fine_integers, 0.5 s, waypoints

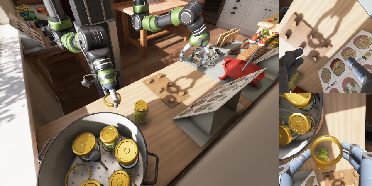R 435 -211 233, 0 -1 -100, -99 15 0, 65, tips 0 -39 145, 12 42 147, -12 42 146. L 479 275 242, 0 0 -100, 83 56 0, 100, tips 0 59 145, 12 -58 147, -12 -58 147. Base. Camera 787 -332 641, -54 41 -73, 62 79 -2
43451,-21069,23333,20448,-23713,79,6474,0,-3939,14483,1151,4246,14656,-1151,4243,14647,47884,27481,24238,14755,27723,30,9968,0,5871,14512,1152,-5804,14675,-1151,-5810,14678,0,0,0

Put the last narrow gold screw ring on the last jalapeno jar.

47771,-9370,18384,24025,-20288,-33,4998,0,-827,13617,1151,1435,14067,-1152,1652,14160,47885,27499,24230,14754,27721,25,10010,0,5898,14507,1152,-5859,14665,-1151,-5852,14670,9,0,1
